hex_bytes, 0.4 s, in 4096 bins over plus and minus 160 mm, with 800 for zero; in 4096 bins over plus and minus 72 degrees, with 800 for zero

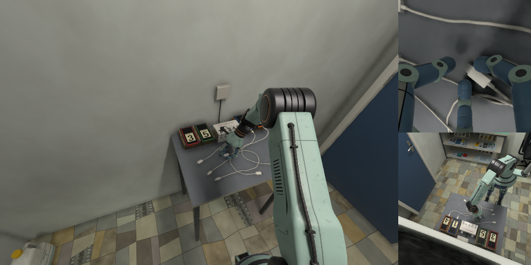R 140 692 533, -41 90 -15, 85 44 31, 25, tips 0 -21 147, 18 11 147, -18 11 147. Base. Camera 713, 0 70 71, 100 0 0

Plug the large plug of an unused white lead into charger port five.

803822833800800800DB68008447FE7C87DC7FB8387E77FD800800800
